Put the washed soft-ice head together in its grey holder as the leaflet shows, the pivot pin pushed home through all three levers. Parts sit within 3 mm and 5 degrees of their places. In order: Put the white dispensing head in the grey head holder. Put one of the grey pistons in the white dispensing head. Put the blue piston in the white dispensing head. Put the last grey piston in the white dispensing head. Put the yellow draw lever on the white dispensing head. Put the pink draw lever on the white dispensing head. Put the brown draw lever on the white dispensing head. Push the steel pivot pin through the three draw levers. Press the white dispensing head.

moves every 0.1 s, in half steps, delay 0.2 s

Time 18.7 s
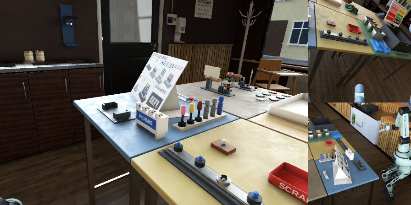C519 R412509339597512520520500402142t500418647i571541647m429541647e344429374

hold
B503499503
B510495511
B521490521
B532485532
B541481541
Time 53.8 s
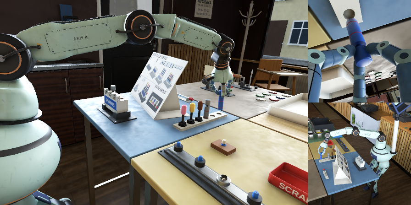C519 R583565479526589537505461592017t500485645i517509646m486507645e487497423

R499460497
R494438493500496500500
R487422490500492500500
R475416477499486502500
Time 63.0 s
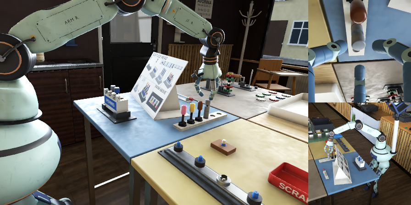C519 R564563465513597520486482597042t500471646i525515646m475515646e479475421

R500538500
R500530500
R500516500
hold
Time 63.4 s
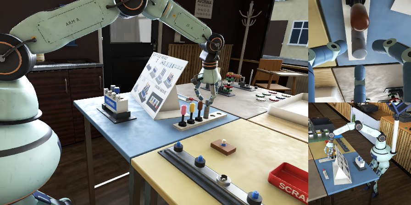C519 R564569465513597520486482597042t500471646i525515646m475515646e480477422

hold
Rt500504500i496498500m503498500
hold
Ri496498500
Rt500504500i496497500m503498500
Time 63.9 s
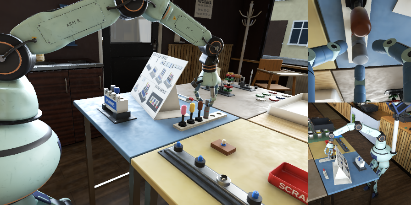C519 R564571465513597520486482597038t500473646i523514646m476514646e480478422

Ri496497500m503498500
Rt500504500i496497500
Rt500504500i496498500m503498500
Ri496498500m503498500
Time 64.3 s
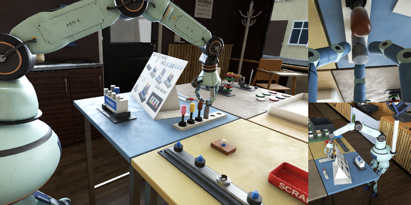C519 R564571465513597520486482597029t500478646i519511647m479512646e480478422

Rt500504501i496498500m503498501
Rt500504501i496498500m503498501
Rt500505498i493496496m507496497
Rt500517490i477486484m523487485
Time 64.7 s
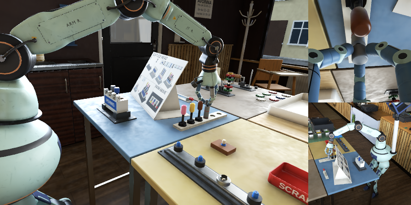C519 R564571465513597520486482597022t500482647i515509647m482511647e480478422

Rt500528481i465479469m536480470
Rt500531477i462478464m538478465
R500498500t500530479m537479467
R500486500i463478465
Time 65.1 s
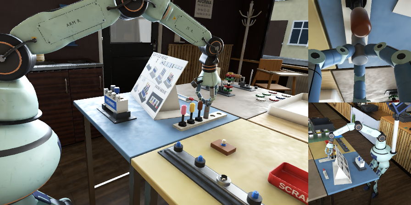C519 R564571465513597520486482597017t500484646i514508646m484509646e480478422

R502474501
R502466501
R500468500
R500480500
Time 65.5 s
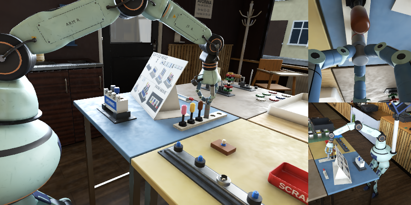C519 R564567465513597520486482597017t500485645i513508645m484510645e479476422

hold
hold
hold
R498480499
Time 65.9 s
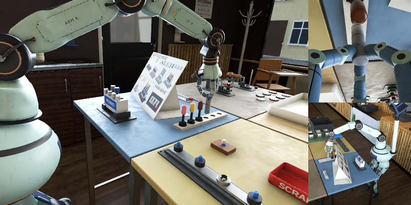C519 R564564465513597520486482597017t500485645i513508645m484510645e479475422

R499458497
R496436494500496500500
R489420490500490500500
R477412478500484500500
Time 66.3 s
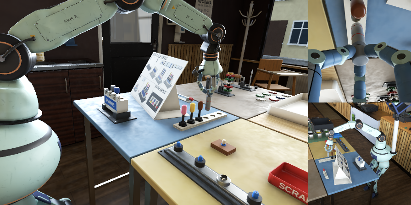C519 R564558465513597520486482597017t500485645i513508645m484510645e478473421

R464416463497478501500
R448438447497474501500
R436464434500472500500
R425484434499472502500
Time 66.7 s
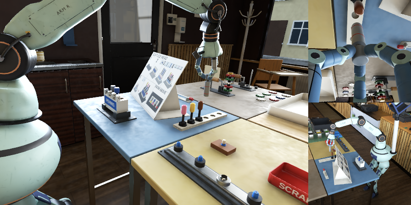C519 R558539459511597521473483595017t500485645i513508645m484510645e472463417

R415496440499472502500
R409502453497470501500
R403504463497470501500
R397504474496470503500
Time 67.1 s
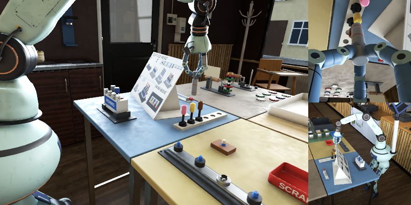C519 R538536444506597523451483585017t500485645i513508645m484510645e455444408

R397504484498472504500
R396502495499472502500
R395502503497470501500
R395504512497470501500
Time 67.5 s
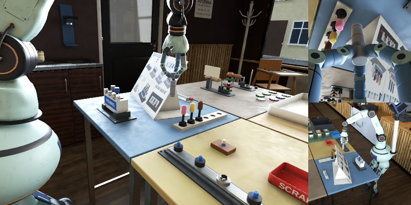C519 R515537440501597523433483573017t500485645i513508645m484510645e440435405

R399504523499472502500
R401502535498472504500
R404502543498472504500
R411502553499472502500
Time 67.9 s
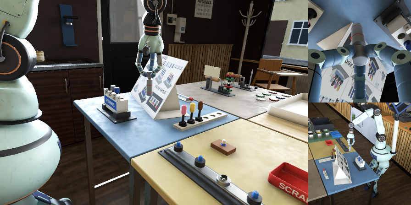C519 R492538445496598521419484557017t500485645i513508645m484510645e427430403

R414502561499474502500
R423504565499480502500
R435508562501486503500
R453522548501492503500
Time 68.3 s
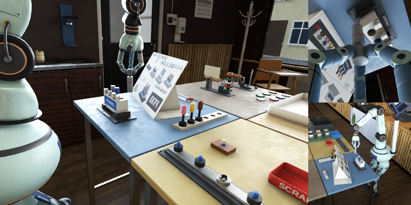C519 R475538455492598519411485542017t500485645i513508645m484510645e421428402

R472538531502496501500
R486538516
R496528505
R500514500
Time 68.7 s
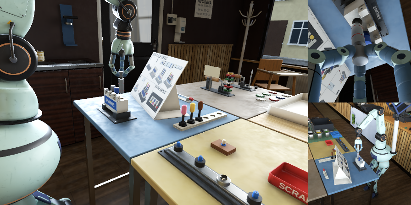C519 R466544464490598519408484537017t500485645i513508645m484510645e422429405

Ri462479465m537479467
hold
hold
R501508503497500501500
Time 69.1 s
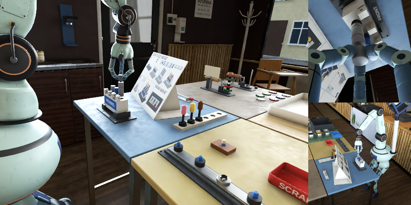C519 R466547464490598519408484537017t500485645i513508645m484510645e423430406

R500516504496500500500
R501520503
R500520500
R501530498
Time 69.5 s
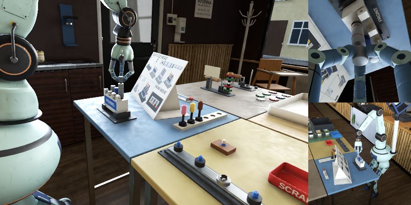C519 R466549465490598517409484537017t500485645i513508645m484510645e425430408

R500540500
R500546500
R500546500
R501538498
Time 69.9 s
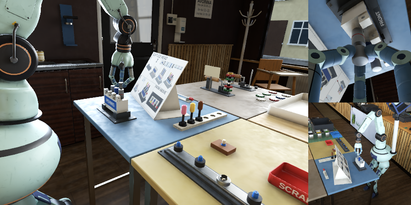C519 R466558465490598517408484537017t500485645i513508645m484510645e430433413

R501528498
R500514500
hold
hold
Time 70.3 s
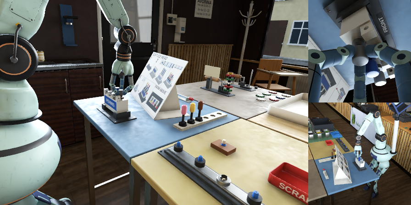C519 R466564465490598517408484537017t500485645i513509645m484510645e433435416

R500502500t500522486i470482476m530483477
Rt500508496i488493494m512493494
Rt500499500i501500500m499500500
Rt500497500i502502500m498501500
Rt500496500i504502500m497502500
Rt500490500i509505500m493504500
Rt500491501i509504500m493504500
Ri506503501m496502501
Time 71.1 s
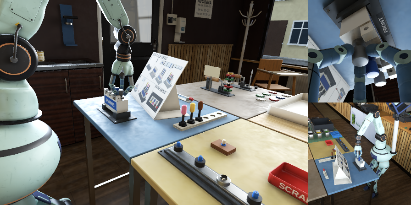C519 R466564465490598517408484537025t500480645i516511646m481512646e433435416

R500496500t500498501i503501501m499500501
R500482500
R503464499
R510446494
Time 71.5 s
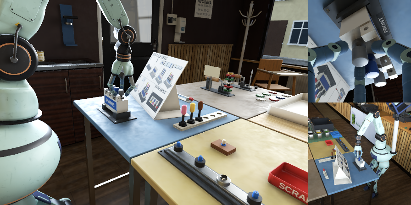C519 R466564465490598517409484537040t500473646i524514647m475514646e432434415

R520442481498502499500
R545464461495508496500
R569488447493514492500
R582500444491518491500
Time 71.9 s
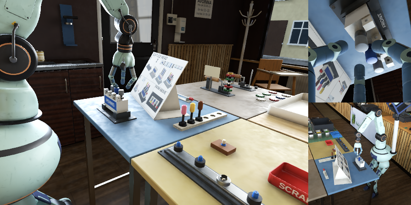C519 R468554463491598517409485538040t500473646i524514647m476514647e428432410

R588504449489522490500
R593504458488522488500
R596504466489522486500
R599504474489524486500
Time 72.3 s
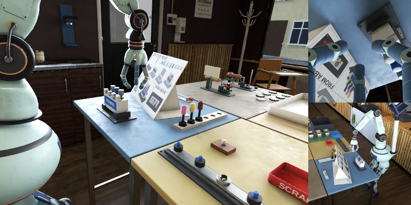C519 R485552451499599512414493550040t500473646i524514647m476514647e431432409

R601504483486524487500
R601504492486522487500
R604504500489522486500
R602504508489522486500
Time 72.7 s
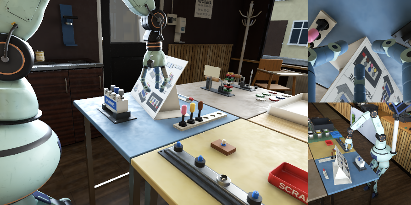C519 R510553444510600501425507566040t500473646i524514647m476514647e444439413

R601504517489522486500
R596506526490518489500
R586510529494514490500
R558526523496508494500
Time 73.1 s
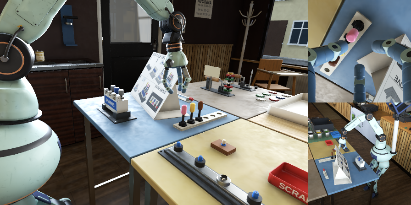C519 R532553446518598491438518576040t500473646i524514647m476514647e456449419

R532542513
R513540506
R503530504
R499516502501500498500
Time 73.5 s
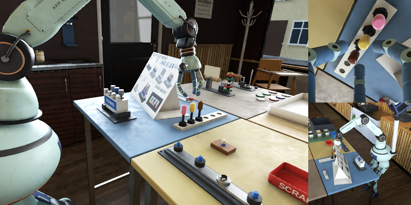C519 R543559450520597487442522578040t500473646i524514647m476514647e463456423

hold
hold
hold
R502510501
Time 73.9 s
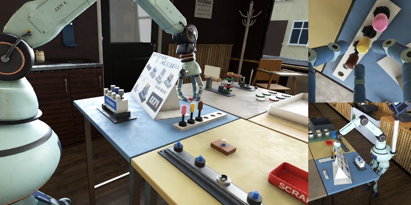C519 R543563450521597487442522578040t500473646i524514647m476514647e464457423

R502522501
R501530503
R501532503500502500500
R502528501
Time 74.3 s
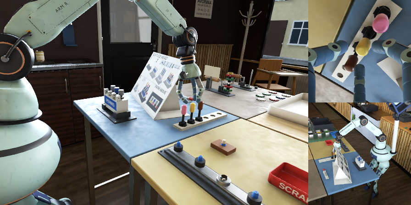C519 R544567451521597487442522578040t500473646i524514647m476514647e466459424

R502520501
R500510500
hold
R500500500
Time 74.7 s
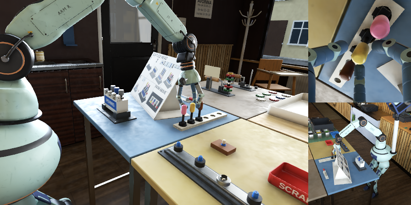C519 R544571451520597487443522579040t500473646i524514647m476514647e467462425

hold
Rt500504500i496497500m504498500
hold
Rt500504500i495497500m504498500
Rt500504500i495497500m504498500
Rt500504500i495497500m504498500
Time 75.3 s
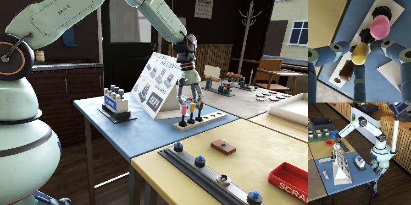C519 R544571451521597487443522579033t500476646i521512647m479512647e467462425

Rt500504500i495497500m504497500
Rt500504500i495497500m504497500
Rt500504500i495497500m504497500
Rt500502501i499500500m501500500
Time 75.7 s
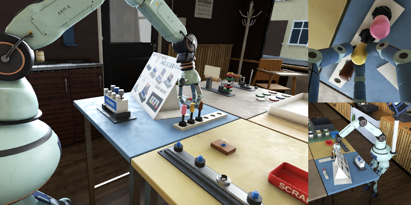C519 R544571451521597487443522579022t500481646i516509647m483510647e467462425

Rt500512494i483491490m517491491
Rt500524485i469482475m531483476
Rt500532476i461477461m539477462
R500498500t500530479i462478463m538477464
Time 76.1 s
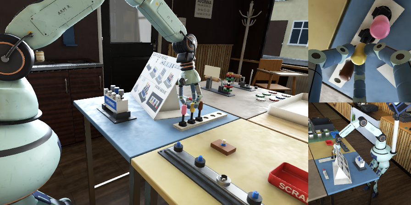C519 R544571451521597487443522579016t500484646i513508647m485509647e467462425

R500486500t500529480
R500474500
R500468500
R500470500
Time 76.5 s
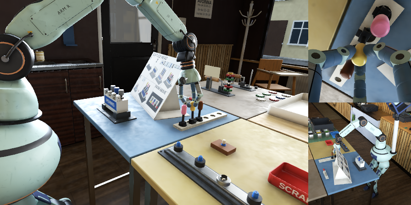C519 R544568451521597487443522579014t500486645i513507646m486509646e466460425

R500480500
hold
hold
hold
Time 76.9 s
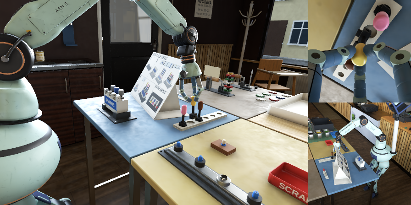C519 R544564451521597487443522579014t500486645i513507646m486509646e465459424

R500480500
R500456500500498500500
R496434498500494500500i461479463
R493420497500490500500
R485408491501484503500
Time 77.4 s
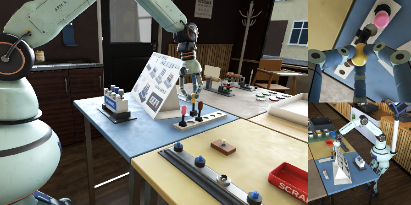C519 R544558451521597488442523578014t500486645i513507646m486509646e462455422

R475404484500476504500
R459410474501470503500
R444426465501468503500
R427452454500466504500
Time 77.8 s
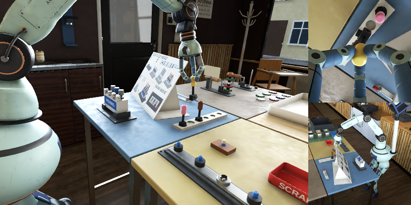C519 R541540449521597491433521571014t500486645i513507646m486509646e455447418

R415482451498466504500
R407502458498466504500
R400510468499466506500
R398514483499466506500
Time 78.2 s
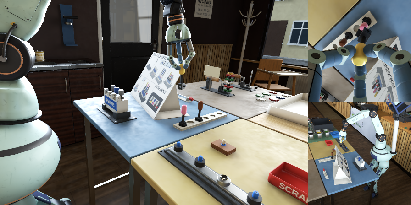C519 R523529439521598497415520549014t500486645i513507646m486509646e434433407

R395516497500468504500
R395516506500468504500
R397514513499466506500
R399514521499466506500
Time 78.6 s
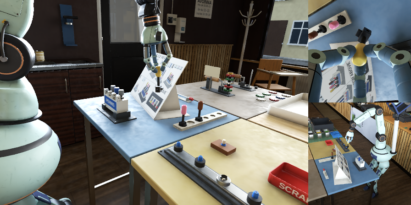C519 R500532436519598502405518526014t500486645i513507646m486509646e419428400

R400516528500466504500
R403516536502466505500t500528481i461480464m538477464
R405514546501466507500
R412514556501466507500
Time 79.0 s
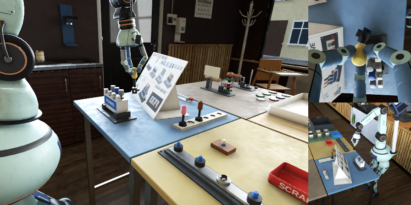C519 R477536441515599506401515500014t500486645i513507646m486509646e409426393

R415516564502466505500
R423514570502468505500
R428512577502470505500
R436512580500478504500
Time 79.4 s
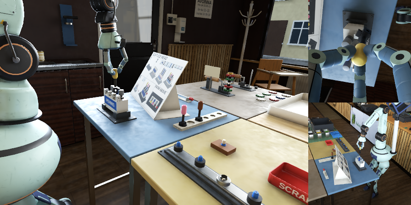C519 R458539453510599510404512474014t500486645i512508646m486509646e410426392

R446514576500484504500
R460526561503490504500
R473536543
R488536521
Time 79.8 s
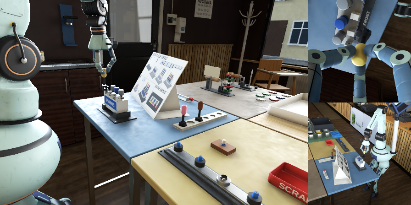C519 R445542469506599510409510459014t500486645i512508646m486509646e415427400

R497528507
R501514503
hold
R500500500
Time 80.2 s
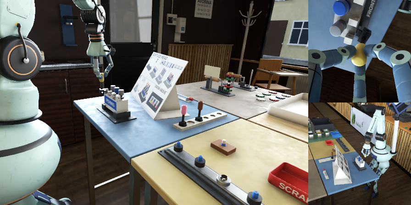C519 R442549473506599511409510459014t500486645i512508646m486509646e417428406

hold
R502500501
R506502507498502499500
R509504513499504497500
R508502515
